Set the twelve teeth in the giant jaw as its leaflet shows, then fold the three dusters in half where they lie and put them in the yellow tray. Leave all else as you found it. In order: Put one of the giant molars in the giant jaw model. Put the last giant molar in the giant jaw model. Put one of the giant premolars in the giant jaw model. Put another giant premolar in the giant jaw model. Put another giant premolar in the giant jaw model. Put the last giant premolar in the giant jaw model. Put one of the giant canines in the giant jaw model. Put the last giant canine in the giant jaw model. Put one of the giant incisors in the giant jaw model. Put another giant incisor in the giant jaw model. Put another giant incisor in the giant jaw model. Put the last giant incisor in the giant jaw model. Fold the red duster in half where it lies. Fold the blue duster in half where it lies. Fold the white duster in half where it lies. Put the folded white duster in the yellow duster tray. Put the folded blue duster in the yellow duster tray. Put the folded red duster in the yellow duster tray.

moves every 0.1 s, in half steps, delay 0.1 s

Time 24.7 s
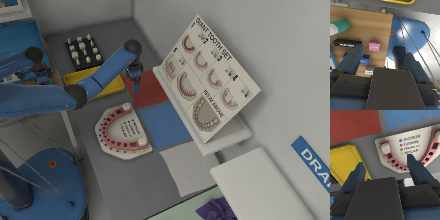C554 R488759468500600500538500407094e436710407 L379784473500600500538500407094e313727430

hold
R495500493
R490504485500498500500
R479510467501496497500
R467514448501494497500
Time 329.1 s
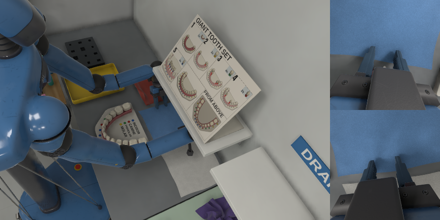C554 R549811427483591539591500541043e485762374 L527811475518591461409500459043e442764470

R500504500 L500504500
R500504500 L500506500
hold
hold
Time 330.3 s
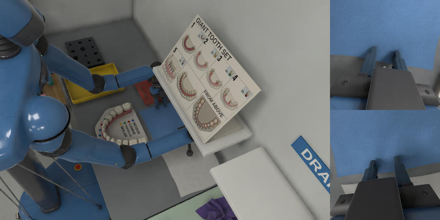C554 R549812427483591539591500541039e486762374 L527812475518590461409500459037e442764470

R500504500500500500497
L500504500500500500497
R500504500500500500497
L500504500501500502497
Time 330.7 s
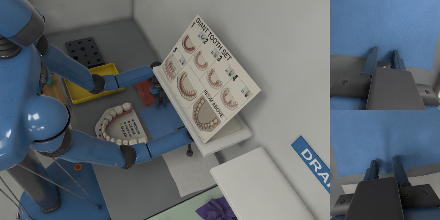C554 R549812427483591539591500541034e486762374 L527812475518590461409500459032e442764470

R500504500500500500497
L501504502500500500497
R500504500500500500497
L500504500500500500497
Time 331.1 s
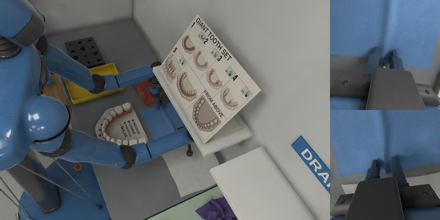C554 R549812427483591539591500541029e485762374 L527812475517591461409500459027e442764470

R501504502500500500497
hold
hold
hold
R500504500500500500497 L500504500500500500497
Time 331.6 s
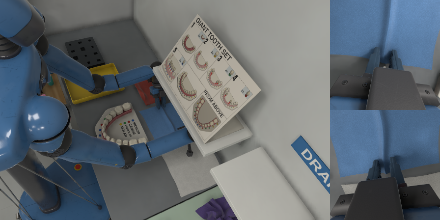C554 R549812427483591539591500541024e486762374 L527812475518591461409500459025e442764470

hold
R500504500500500500497 L500504500500500500497
hold
R500504500500500500497 L500504500500500500497
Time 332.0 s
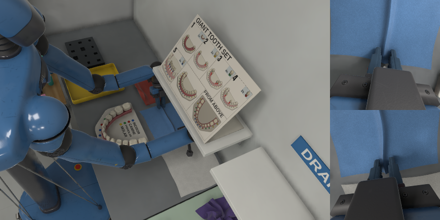C554 R549812427483591539591500541019e485762374 L527812475518590461409500459020e442764470

hold
R501504502500500500497 L500504500501500502497
hold
R502504499498500501497 L500504500500500500497
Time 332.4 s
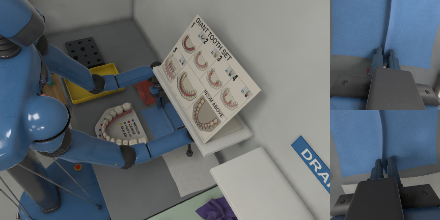C554 R549812427483591539591500541014e485762374 L527812475518591461409500459015e442764470

hold
R500504500500500500497 L500504500500500500497
hold
R500504500500500500497 L500504500500500500497
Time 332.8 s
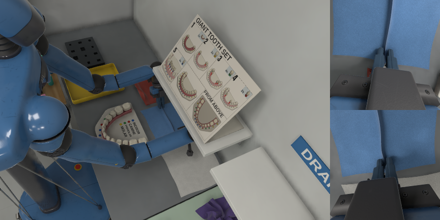C554 R549812427483591538591500541008e486762374 L527812475518591461409500459009e442764470

hold
L500504500500500500497
hold
hold
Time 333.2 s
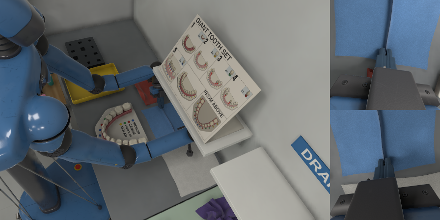C554 R549812427483591539591500541003e486762374 L527812475518591461409501459002e442764470

L500504500501500502507
hold
L500504500500500500500
hold
hold
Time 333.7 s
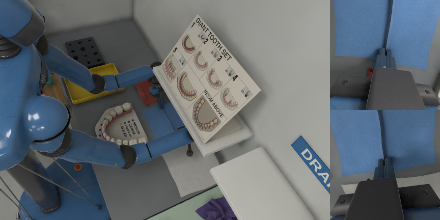C554 R549812427483591539591500541003e486762374 L527812475518591462409500459003e442764470

hold
hold
hold
hold
hold
L500502500
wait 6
R500498500502500495500 L502498499501500497500
R501492502505500490500 L502492499503500492500
R503486501507500484500 L504484500508500482500
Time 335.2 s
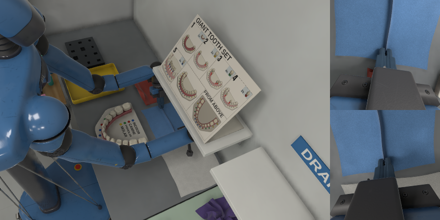C554 R549811427484591539591498541003e485762373 L527812475518591462409501459003e442765470

R503480501510500477500 L504478500511500474500
R503478501513500473500 L503478501513500473500
R501478502513500472500 L503478501513500472500
R503478501513500472500 L503478501513500472500
